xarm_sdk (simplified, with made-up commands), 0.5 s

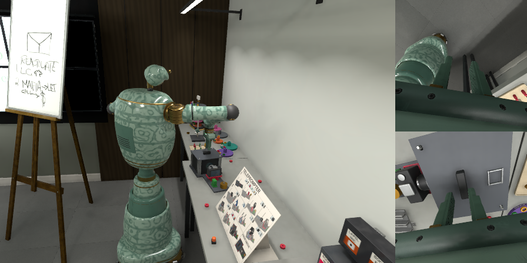R 381 -231 193, 0 0 -100, 48 88 0, 26. L 333 357 197, -1 0 -100, 98 -18 -1, 32. Base. Camera -946 -1205 919, 73 59 -35, 64 -77 4
right.set_servo_cartesian([381.4, -231.0, 193.2, 179.9, -0.1, 151.1])
right.set_gripper_position(199)
left.set_servo_cartesian([333.5, 357.0, 196.5, -179.5, 0.0, 79.8])
left.set_gripper_position(247)
base.move(0.0, 0.0, 0.0)

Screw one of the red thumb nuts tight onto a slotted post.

right.set_servo_cartesian([416.0, -326.1, 199.6, 180.0, -0.3, 169.5])
right.set_gripper_position(369)
left.set_servo_cartesian([333.4, 356.8, 196.6, -179.5, -0.1, 79.8])
base.move(0.0, -0.1, 0.0)
